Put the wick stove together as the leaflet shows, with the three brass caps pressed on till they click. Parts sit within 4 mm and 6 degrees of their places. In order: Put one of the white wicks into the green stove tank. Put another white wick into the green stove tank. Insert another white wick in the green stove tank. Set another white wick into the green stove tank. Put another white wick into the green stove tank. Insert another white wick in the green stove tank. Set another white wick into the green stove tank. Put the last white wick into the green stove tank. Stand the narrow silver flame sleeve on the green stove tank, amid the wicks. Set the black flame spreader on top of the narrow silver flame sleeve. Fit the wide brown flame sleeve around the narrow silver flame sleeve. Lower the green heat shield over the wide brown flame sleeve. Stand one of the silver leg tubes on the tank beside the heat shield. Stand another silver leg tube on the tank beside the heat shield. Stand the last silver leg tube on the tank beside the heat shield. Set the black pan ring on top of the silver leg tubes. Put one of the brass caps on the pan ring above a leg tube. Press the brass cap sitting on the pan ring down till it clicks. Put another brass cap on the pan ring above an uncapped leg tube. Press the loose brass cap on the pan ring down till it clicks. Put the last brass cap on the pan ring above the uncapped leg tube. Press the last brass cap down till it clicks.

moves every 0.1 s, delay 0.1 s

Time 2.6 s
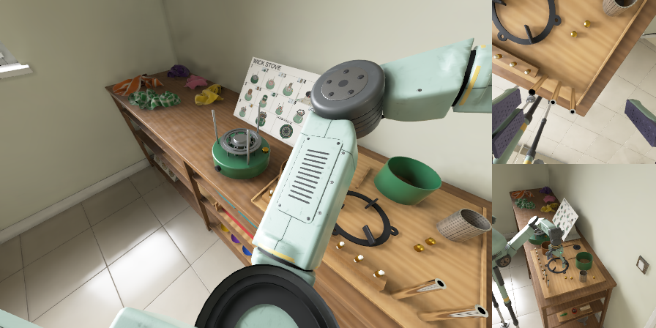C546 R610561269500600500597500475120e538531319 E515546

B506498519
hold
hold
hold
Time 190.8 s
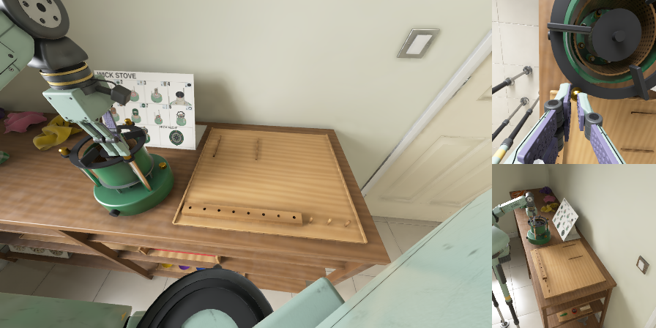C546 R424565329500600500501500600007e409540247 E472546

hold
hold
hold
hold
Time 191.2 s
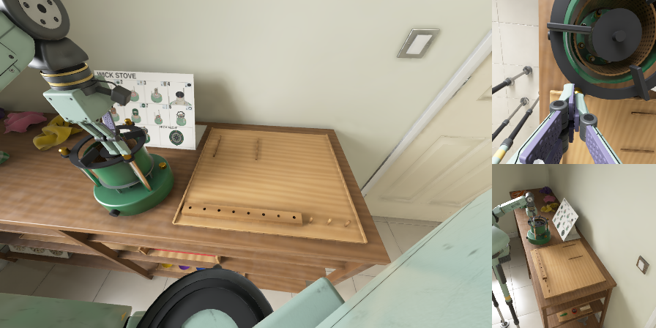C546 R424565329500600500501500600000e409540247 E472546

R500502500
R500505500
R500507500
R500508500
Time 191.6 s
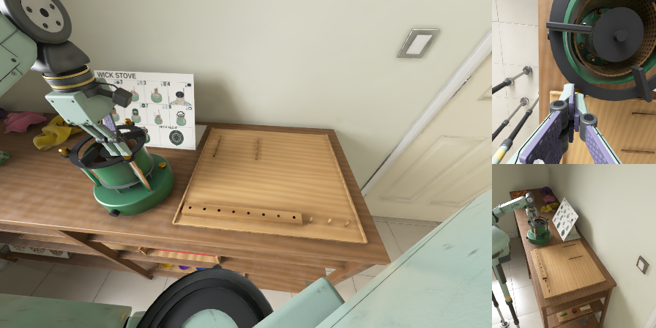C546 R424567329500600500501500600000e408541247 E472546

R500510500
R499513500
R500513500
hold
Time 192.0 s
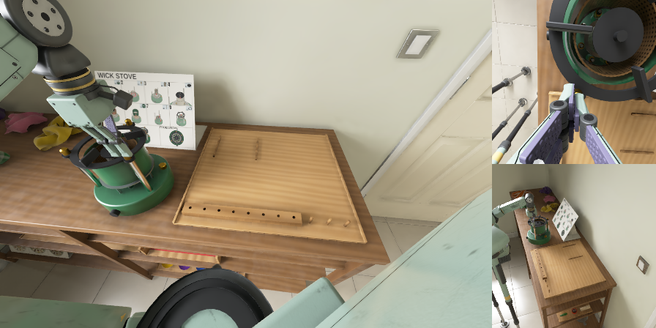C546 R424567329500600502500498600000e408541247 E472546

hold
R500503500
R502492500
R514479497
R529470493499500500540
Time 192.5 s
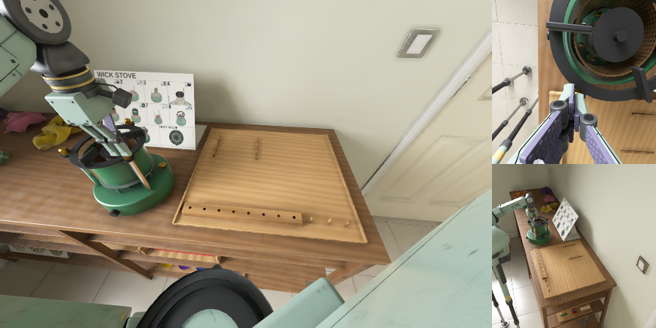C546 R425564328500600500500500600000e410538247 E472546

R542473491499500500540
R549479490500500500540
R550482489500500500540e512478501
R546484489499500499540e513479502
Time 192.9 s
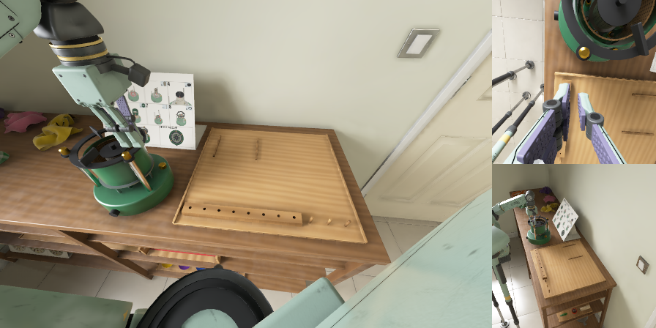C546 R444553324499600500500500600018e414529248 E472546

R533489492499500499540
R520493496500501499538
R510497498
R503499499
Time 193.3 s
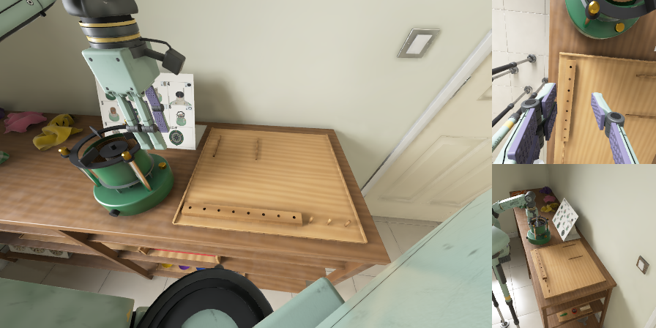C546 R456549322500600500501500600054e417525249 E472546

hold
hold
hold
hold
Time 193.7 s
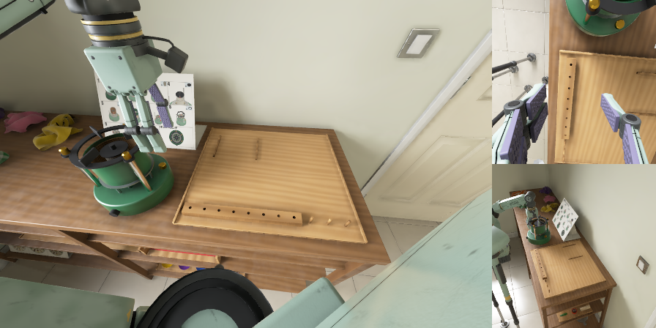C546 R456549321500600500501500600070e417525249 E472546

hold
hold
hold
hold
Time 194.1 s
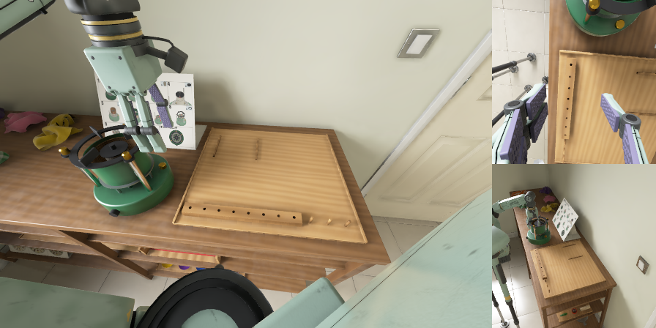C546 R456549321501600500501500600070e417525249 E472546

hold
hold
